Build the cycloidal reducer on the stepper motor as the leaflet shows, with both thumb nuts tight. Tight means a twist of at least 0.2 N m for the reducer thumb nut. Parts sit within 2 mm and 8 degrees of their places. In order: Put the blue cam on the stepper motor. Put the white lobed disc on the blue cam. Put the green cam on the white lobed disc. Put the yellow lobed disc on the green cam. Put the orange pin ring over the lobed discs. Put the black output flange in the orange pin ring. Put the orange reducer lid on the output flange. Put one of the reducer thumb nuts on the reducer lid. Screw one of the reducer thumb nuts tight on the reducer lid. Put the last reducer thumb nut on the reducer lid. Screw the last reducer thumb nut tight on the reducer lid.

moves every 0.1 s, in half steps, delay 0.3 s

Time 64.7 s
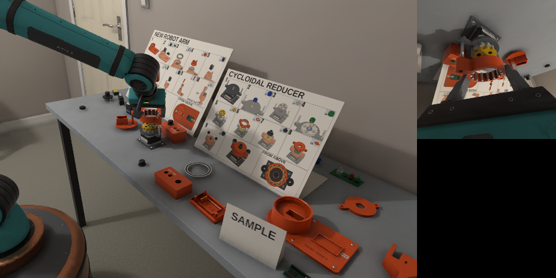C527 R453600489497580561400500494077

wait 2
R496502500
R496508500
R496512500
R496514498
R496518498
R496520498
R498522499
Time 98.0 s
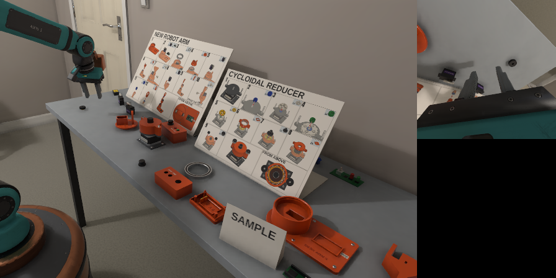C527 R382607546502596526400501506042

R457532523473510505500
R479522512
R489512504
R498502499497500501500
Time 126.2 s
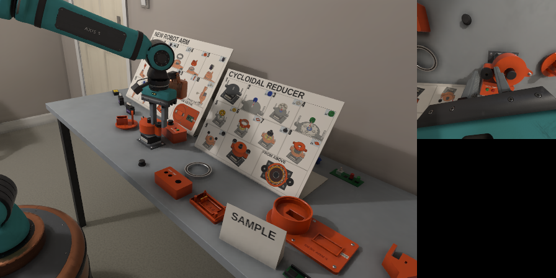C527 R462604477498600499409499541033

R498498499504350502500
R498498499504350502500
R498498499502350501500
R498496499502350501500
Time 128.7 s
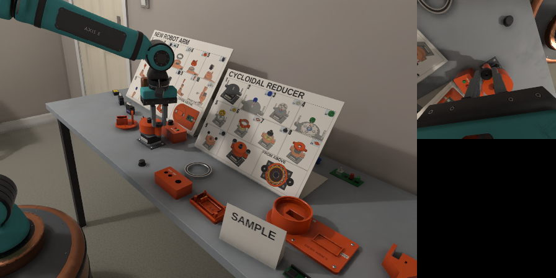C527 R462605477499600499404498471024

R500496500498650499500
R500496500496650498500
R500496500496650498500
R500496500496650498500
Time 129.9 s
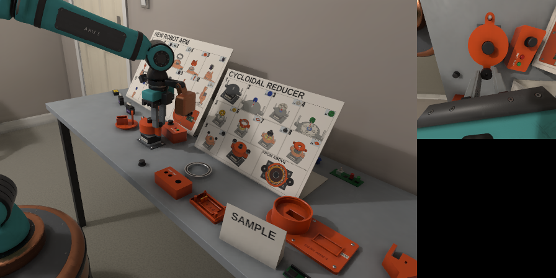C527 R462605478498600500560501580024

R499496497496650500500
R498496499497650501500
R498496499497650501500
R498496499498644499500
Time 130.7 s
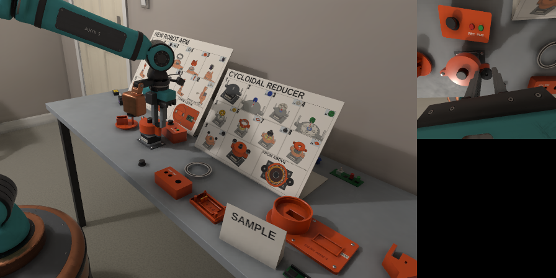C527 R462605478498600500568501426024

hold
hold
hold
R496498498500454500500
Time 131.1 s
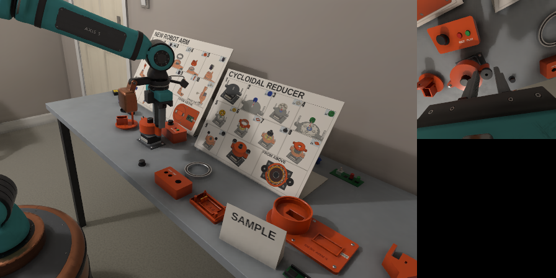C527 R462605478498600500554501416033

R496498498500408500500
R496498498502368501500
R498498499502354501500
R498496499502350501500
R498496499503350499500
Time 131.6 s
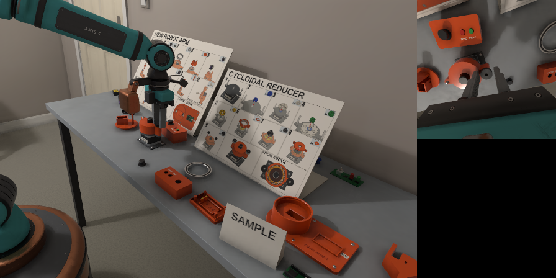C527 R462605477498600499569501428033

R498496499503350499500
R498498499504350500500
R498498499502350501500
R498498499502350501500
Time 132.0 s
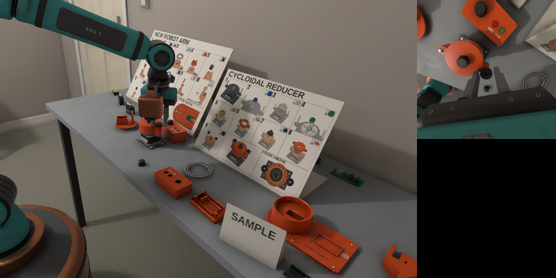C527 R462605477498600499599502511033

R496498500503350499500
R496498500504350500500
R496496498504350500500
R498496499504350500500
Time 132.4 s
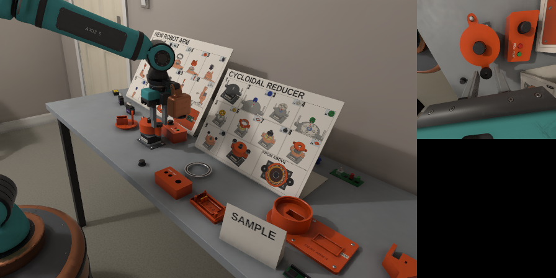C527 R462605477498600499558502581033

R498496499503350499500
R498498499502350501500
R498498499502350501500
R498498499502350501500
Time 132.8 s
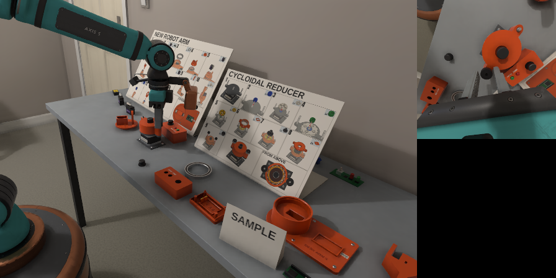C527 R462605477498600499489500599033

R498498499504350502500
R498496499504350502500
R498498499504350502500
R498498499504350502500
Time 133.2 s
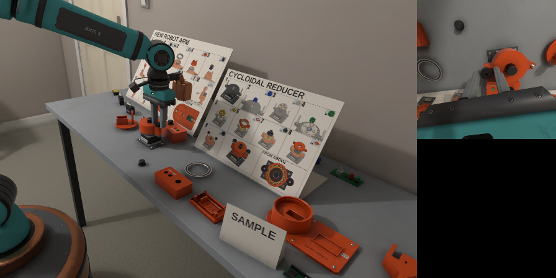C527 R462605477498600499419499558033

R498498499504350502500
R498496499502350501500
R498496499502350501500
R498498499502350501500
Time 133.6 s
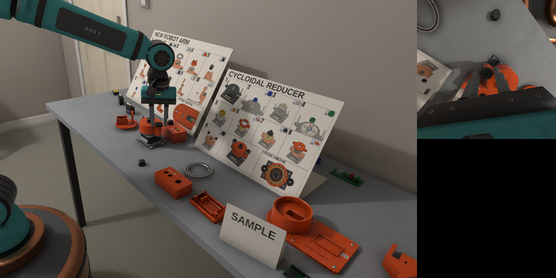C527 R462605477498600499402498479033

R498498499502350501500
R498498499502358501500
R498498499502396501500
hold
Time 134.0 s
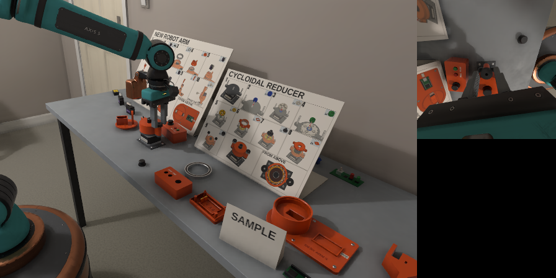C527 R462604477498600499450499413033

hold
R497496501500494500467
hold
hold
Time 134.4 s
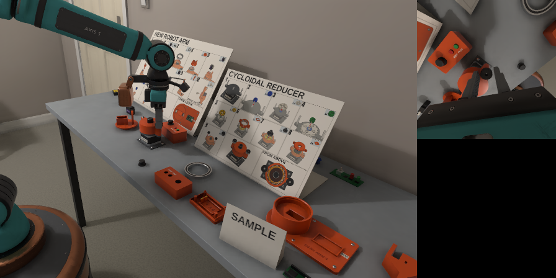C527 R462605477498600499512500401033

hold
R496496498500508500500
R496496498500548500500
R496496498498592499500
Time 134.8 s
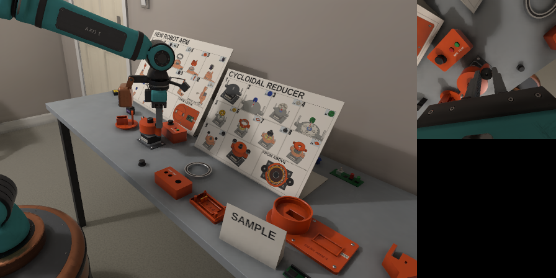C527 R462605477498600499515500401024

R496496498498628499500
R498496499496644498500
R498496499498648499500
R498496499498650499500
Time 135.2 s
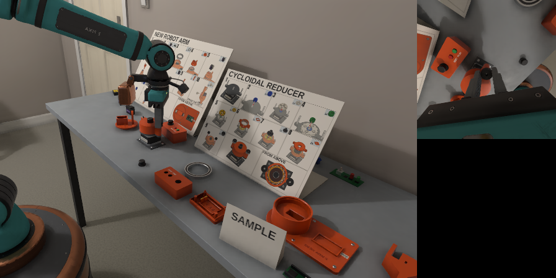C527 R462605477498600500486499401024

R497496501498650499500
R497496501498650499500
R497496501497650501500
R497496501498650499500
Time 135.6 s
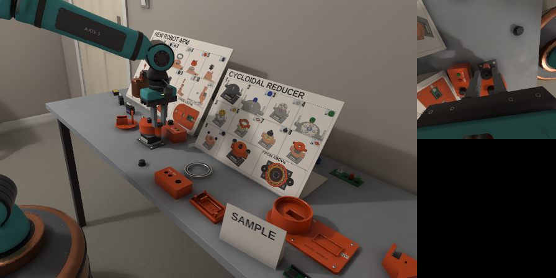C527 R462605477499600500418499443024

R497496501498650499500
R498496499498650499500
R500496500496650498500
R500496500496650498500
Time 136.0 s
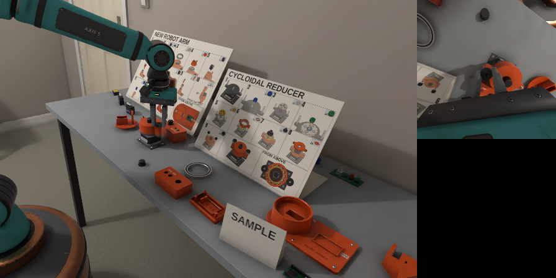C527 R462605477498600499403498522024

R500496500496650498500
R500496500496650498500
R500496500496652498500
R498496499496652498500
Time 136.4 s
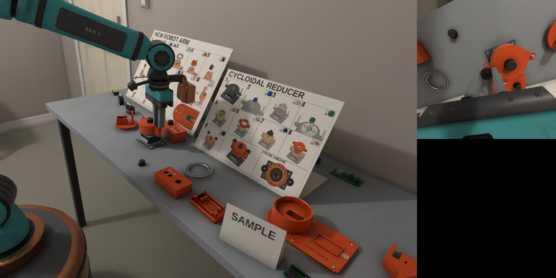C527 R462605477497600500451499587024

R496496498496652498500
R496496498496652498500
R498496499496652500500
R498496499496652500500
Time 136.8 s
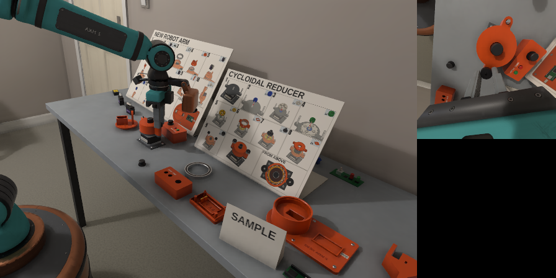C527 R462605477498600500532501595025

R498496499497652501500
R497496501497650501500
R497498501498652499500
R498498499497652501500
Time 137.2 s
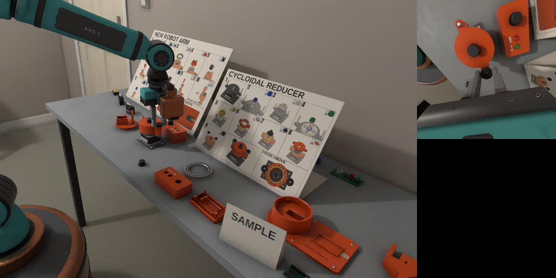C527 R462605477499600500592501540025

R498498499497652501500
R498498499497644501500
R498498499498604499500
R498498499500560500500
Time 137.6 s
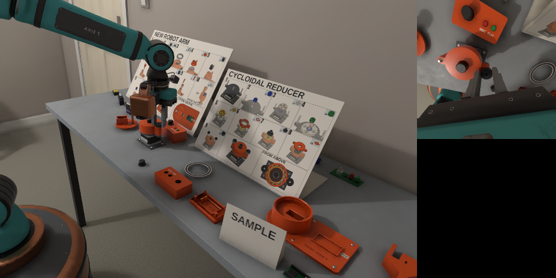C527 R462605477499600500586501450025

R498498499500524500500
hold
hold
hold
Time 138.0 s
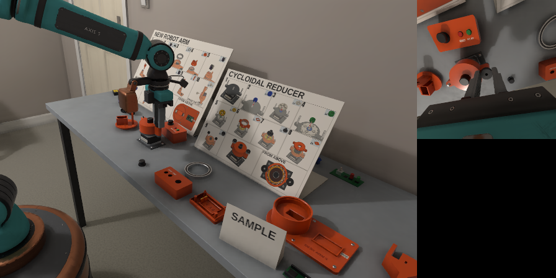C527 R462605477499600499556500417025

R498498499500502500510
R498498499500502500509
hold
hold
hold
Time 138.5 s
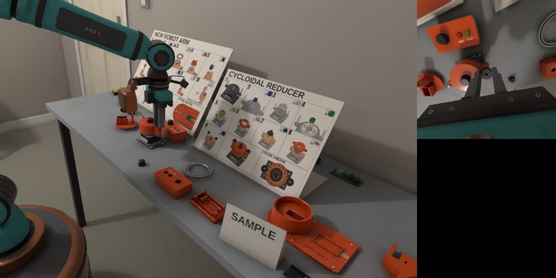C527 R462605477498600499555500416025

hold
R493474501502486496500
R487452504503470495500
R469428513505450494500
R447418525505436494509
R428418538507426495500
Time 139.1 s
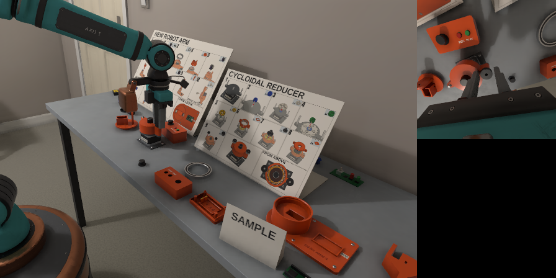C527 R462604477498600499555500417033

R412426548507422495500
R402438558506422496500
R395448566506422496500
R391458575505422498500
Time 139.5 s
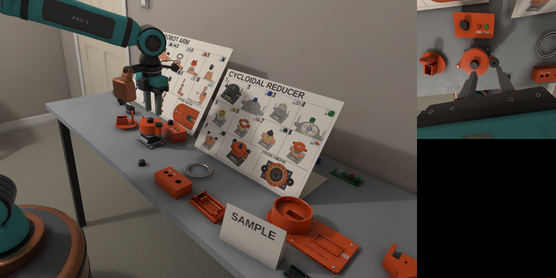C527 R456593481501600502578500438042

R392466582503420499500
R394472588502420501500
R395480593502420501500
R399484599502422501500
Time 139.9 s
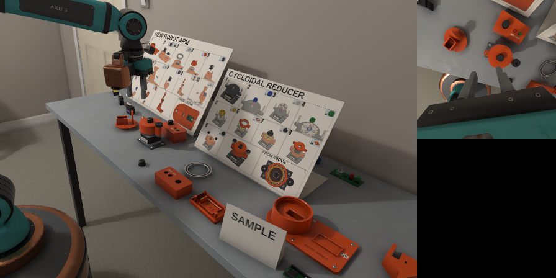C527 R440584491502600506597500477042

R404490604500422500500
R409494611499422502500
R413498615497420501500
R421502619498420499500
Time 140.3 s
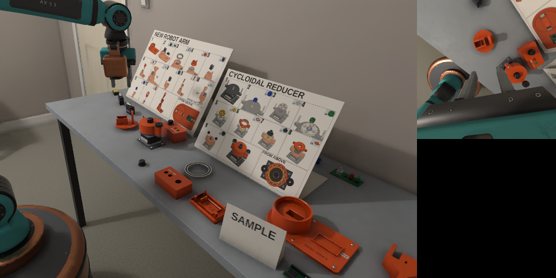C527 R423580506499600506598499521042

R426504622498422499500
R430510626499422497500
R436512629499422497500
R439514631499422497500
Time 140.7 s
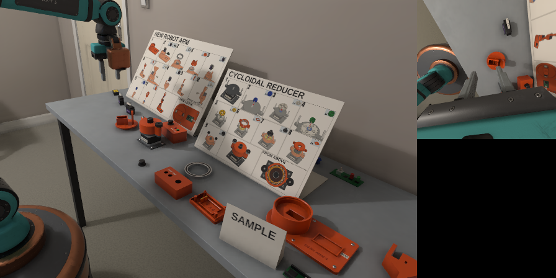C527 R410580524497600504579500561042

R446516632499422497500
R449518633500422496500
R453520635500420496500
R457522635500420496500
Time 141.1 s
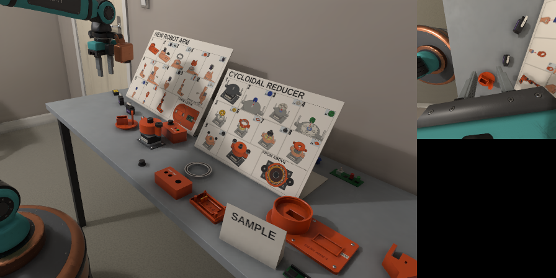C527 R399581544498600501546500589042

R462522635501422498500
R466524635501422498500
R472526633503422499500
R477528632503422499500
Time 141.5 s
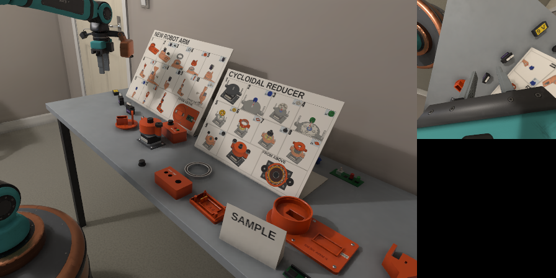C527 R391584565501600499503501600042

R482530630502422501500
R489532626502422501500
R495532623499422502500
R503532615498422504500
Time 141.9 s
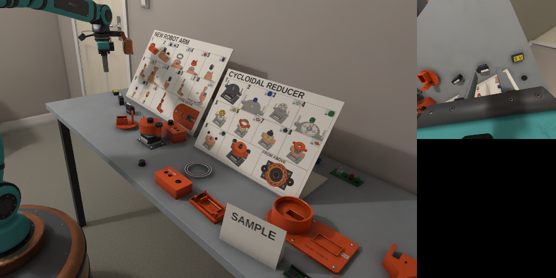C527 R386588586502600500461501592042

R511534608496422504500
R520536599492422507500
R530536589488422505500
R541538579486424506500
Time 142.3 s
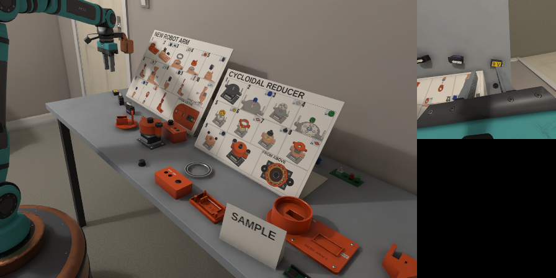C527 R385593606501600499425501566042

R551538568482424504500
R566542555478426505500
R576546545475428501500
R583550530473434500500
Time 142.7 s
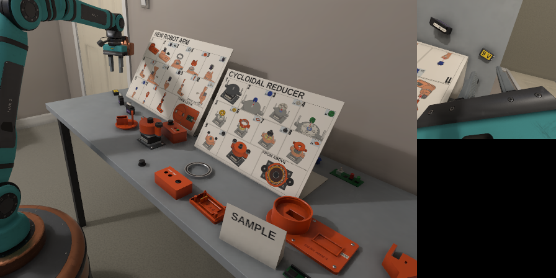C527 R388599621499600493404501528042

R582552519475442496500
R564548510481458497500
R543540504490474497500
R522526500
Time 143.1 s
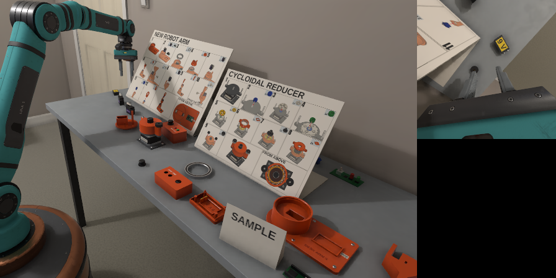C527 R399607630503598481401501488042

hold
hold
hold
hold
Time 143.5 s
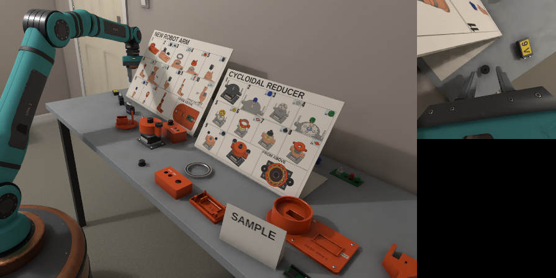C527 R408614631509596474405500469042

hold
hold
hold
hold
R502496496
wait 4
